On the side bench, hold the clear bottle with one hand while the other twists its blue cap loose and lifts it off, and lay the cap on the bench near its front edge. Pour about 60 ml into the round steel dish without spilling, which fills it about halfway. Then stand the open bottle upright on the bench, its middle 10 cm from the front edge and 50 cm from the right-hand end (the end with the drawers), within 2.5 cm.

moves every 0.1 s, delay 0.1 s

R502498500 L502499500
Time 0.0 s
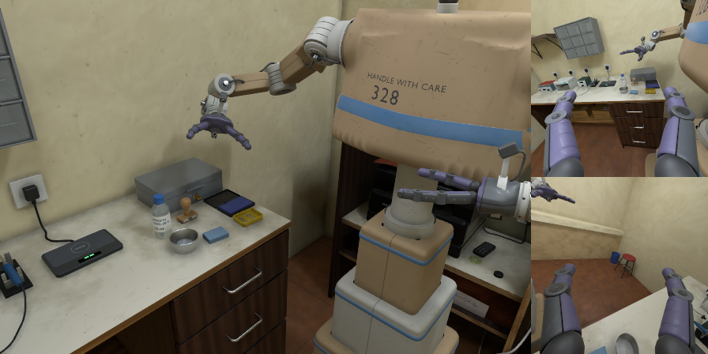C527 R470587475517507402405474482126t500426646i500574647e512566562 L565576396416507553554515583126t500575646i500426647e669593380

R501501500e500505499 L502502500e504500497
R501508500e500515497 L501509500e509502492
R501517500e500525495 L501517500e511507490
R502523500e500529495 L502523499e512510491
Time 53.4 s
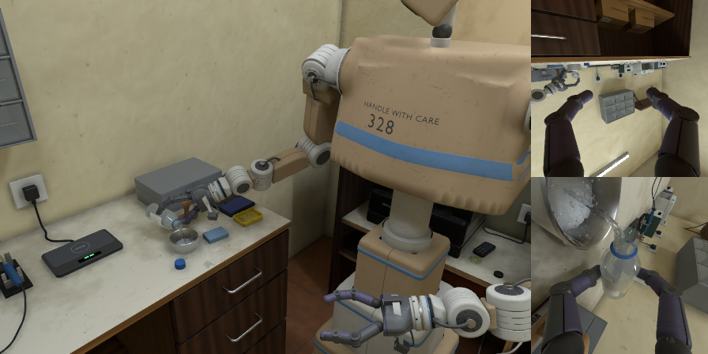C527 R428647481411534470479411460042t500469645i500528646e539615529 L530641383404523518480495402080t500549646i500452646e651614381

R501497500502500502500
R502498500502500502500
R502497500502500503500
R501497500502500503500
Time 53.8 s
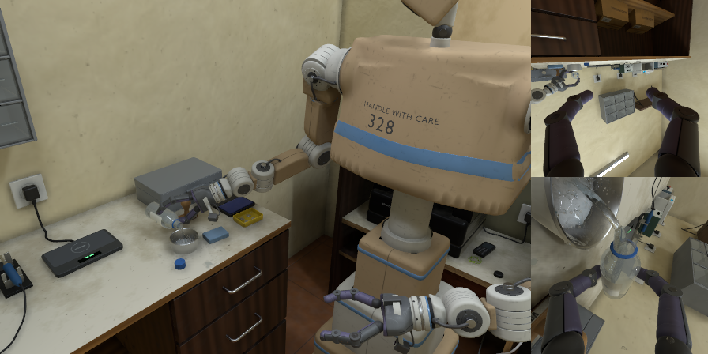C527 R428647481410531471483411458042t500469645i500528646e540615529 L530641383404523518480495402080t500549646i500452646e651614381

R501497499502500502500
R501498499502500502500
R502497500502500503500
R502497500502500503500
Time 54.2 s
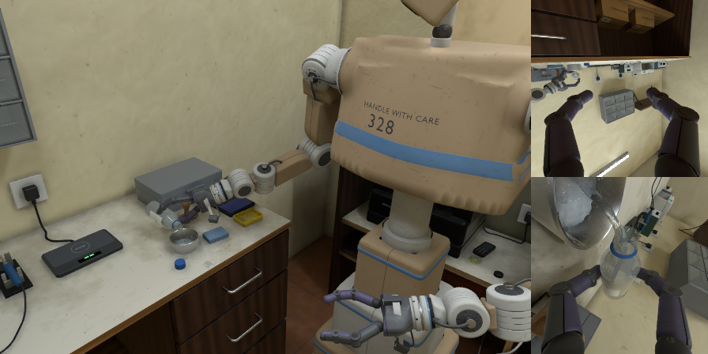C527 R428646481409529472486412455042t500469645i500528646e540615528 L530641383404523518480495402080t500549646i500452646e651614381

R502497500502500502500
R501498500501500502500
R501498500501500502500
hold
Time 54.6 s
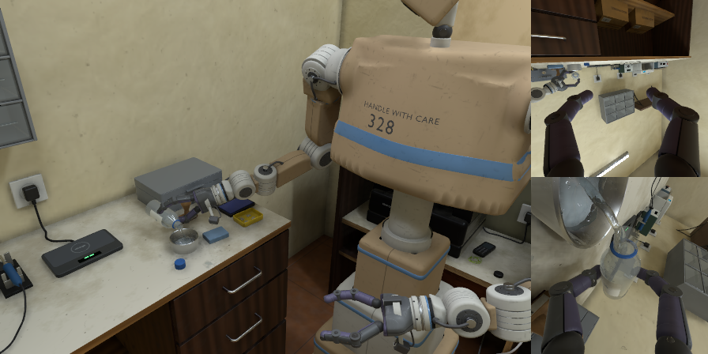C527 R428646481408527473488413453042t500469645i500528646e541616527 L530641383404523518480495402080t500549646i500452646e651614381

hold
hold
hold
hold
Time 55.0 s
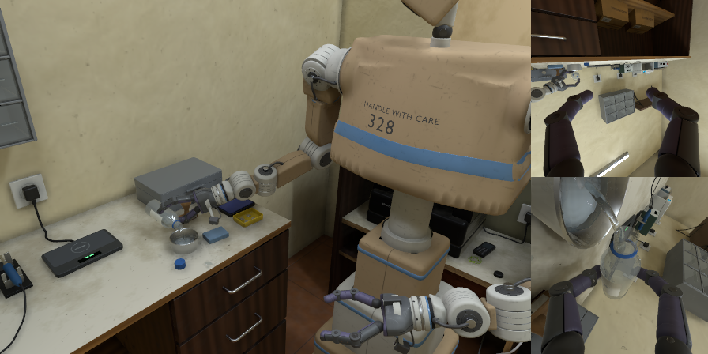C527 R428646481408527473488413453042t500469645i500528646e541616527 L530641383404523518480495402080t500549646i500452646e651614381

hold
R500498500499500499500
R500499501498501498500
R500500501497501496500
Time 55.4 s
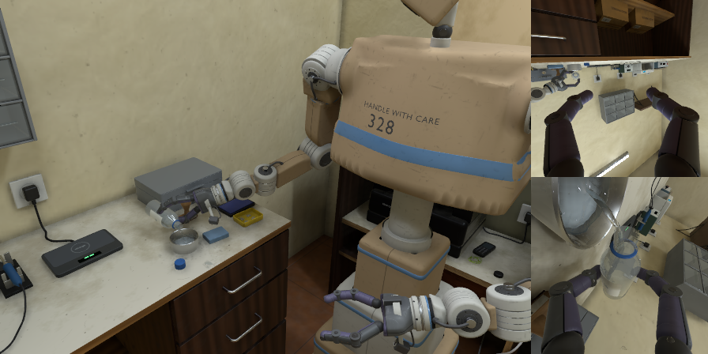C527 R428646481408528473487412454042t500469645i500528646e541616527 L530641383404523518480495402080t500549646i500452646e651614381

R500501501495500494500
R499501502493500492500
R499502503492500490500
R500501502491500489500
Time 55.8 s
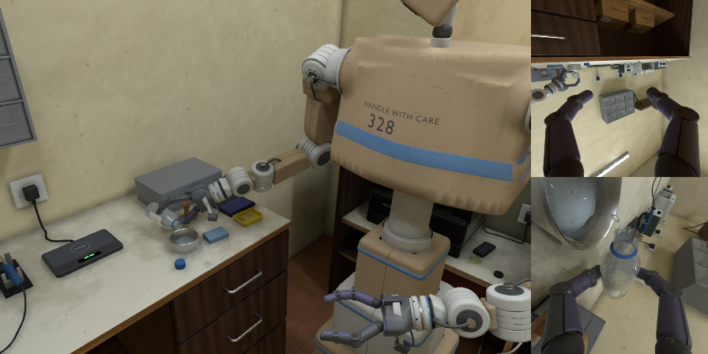C527 R427647481411536470477410462042t500469645i500528646e539615529 L530641383404523518480495402080t500549646i500452646e651614381

R500498501490500488500
R500494501489499487500
R500491501488499487500
R500487501488500486500
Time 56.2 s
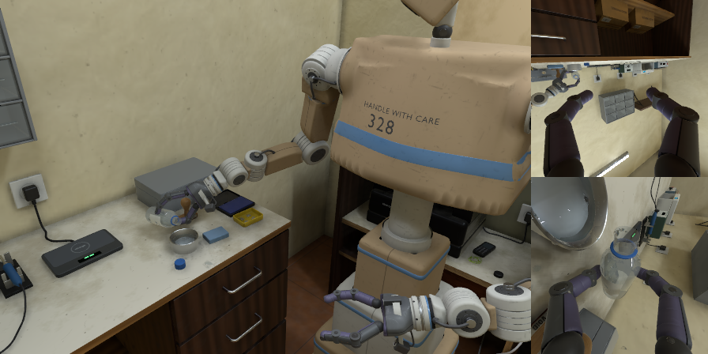C527 R427646481419546463460411476042t500469645i500528646e534613534 L530641383404523518480495402080t500549646i500452646e651614381

R500484501488500486500
R500483499487499486500
R500484496487499486500
R499484491487500485500
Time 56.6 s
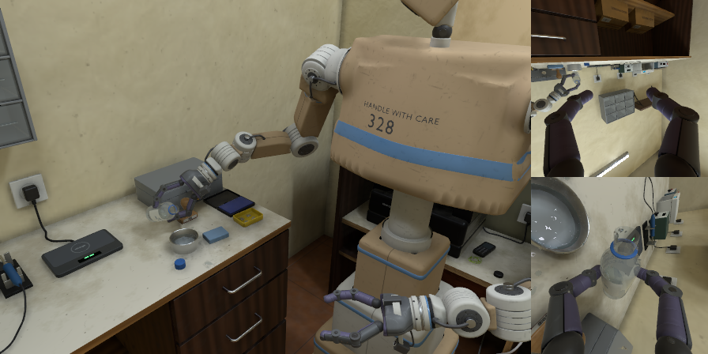C527 R427641480430554454443419491042t500469645i500528646e526609540 L530641383404523518480495402080t500549646i500452646e651614381

R498485487488500485500
R498487483488500485500
R498489480487500486500
R498490479487500486500
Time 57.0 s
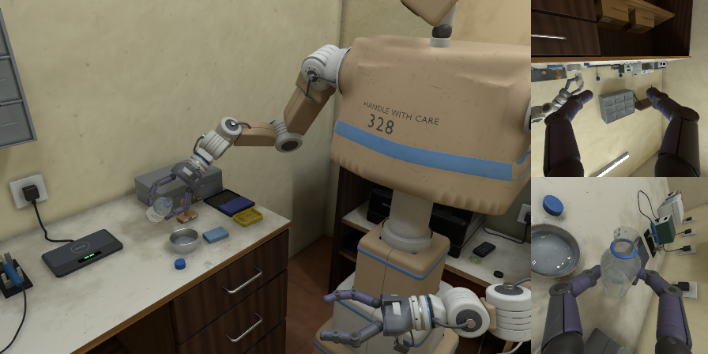C527 R426636473442559444427432505042t500469645i500528646e514606539 L530641383404523518480495402080t500549646i500452646e651614381

R498491478488501486500
R497492476489503488500
R496494474490506489500
R495497473490509490500
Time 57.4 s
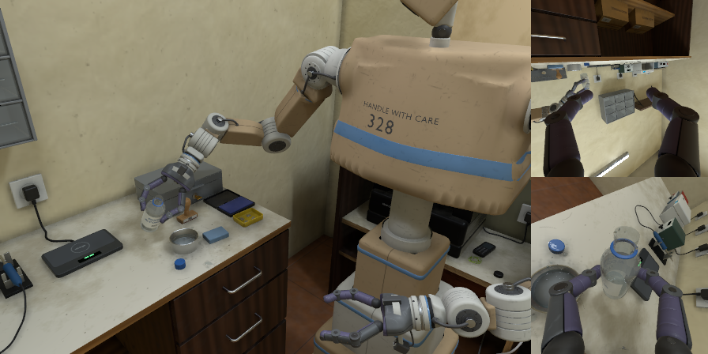C527 R425633463450559437416449519042t500469645i500528646e506605533 L530641383404523518480495402080t500549646i500452646e652614381

R495499472490512492500
R495500470490514493500
R495500469490515493500
R494501470490515494500
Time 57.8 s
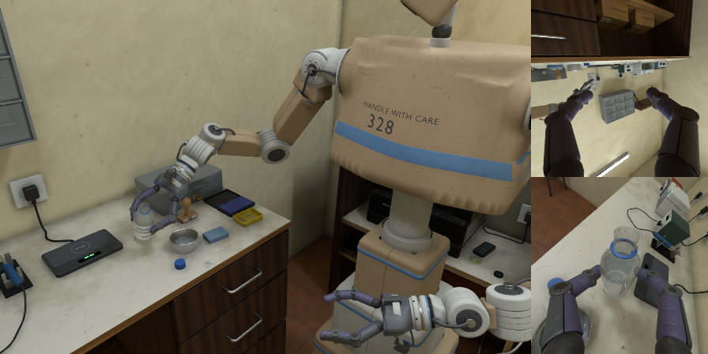C527 R422634451445556438416464541042t500469645i500528646e506610521 L530641383404523518480495402080t500549646i500452646e652614381

R494502470490515494500
R494501471490514495500
R495501471489514495500
R495504474490513495500
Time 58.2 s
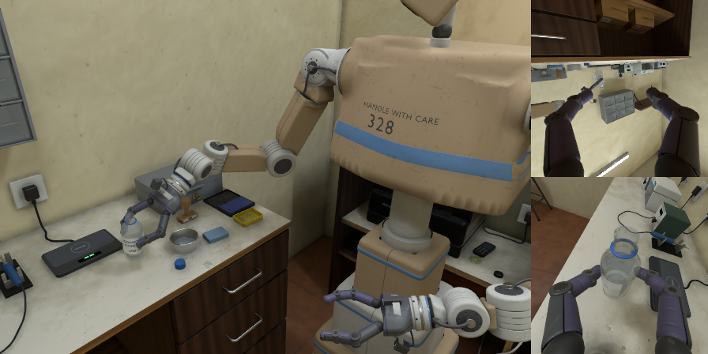C527 R418635438438553442425479563042t500469645i500528646e510614507 L530641383404523518480495402080t500549646i500452646e652614381

R496507477491512496500
R497511483493509498500
R499515489496506499500
R500516495498503500500
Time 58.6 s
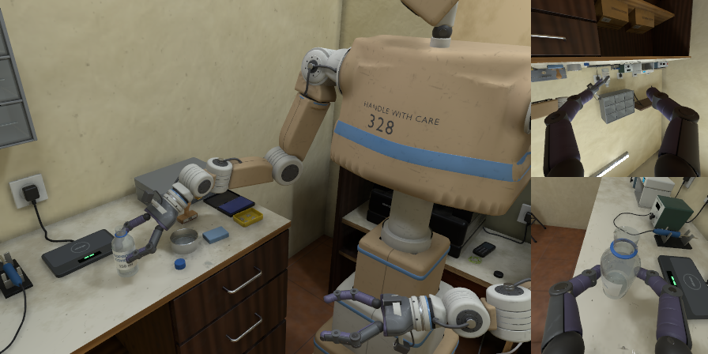C527 R417641430433550446433490573042t500469645i500528646e513615499 L530641383404523518480495402080t500549646i500452646e652614381

R501516499
R501513501500501500500
R501509501
R501504500
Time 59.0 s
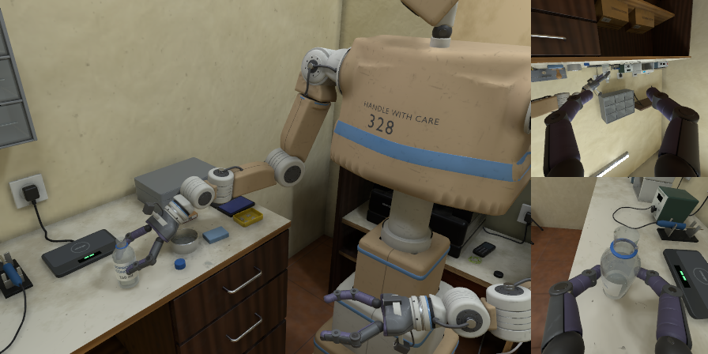C527 R416647429432550446434490575042t500469645i500528646e514615497 L530641383404523518480495402080t500549646i500452646e652614381

hold
R501499501
hold
hold
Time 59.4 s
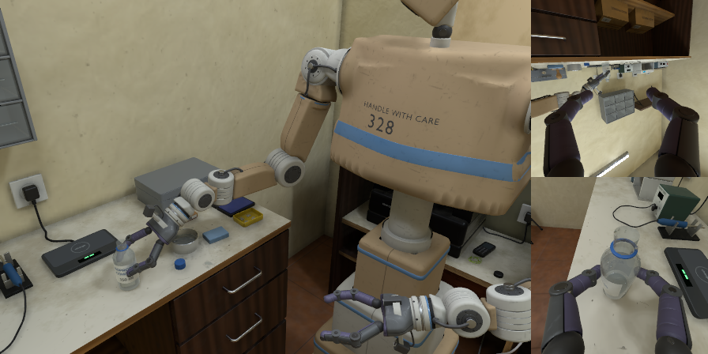C527 R417647429432550446434490575042t500469645i500528646e514615497 L530641383404523518480495402080t500549646i500452646e652614381

hold
hold
hold
hold
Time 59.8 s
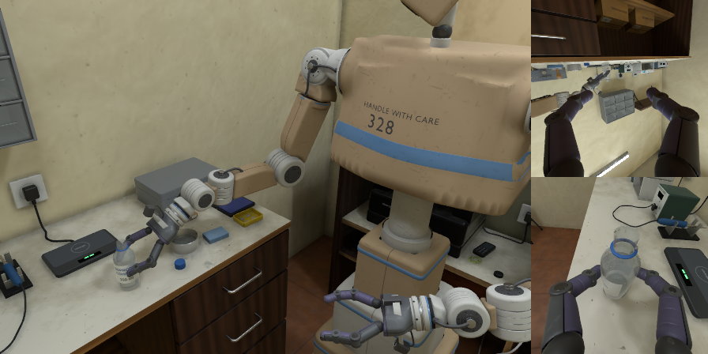C527 R417647430432550446434490575042t500469645i500528646e514615497 L530641383404523518480495402080t500549646i500452646e652614381

hold
hold
hold
hold
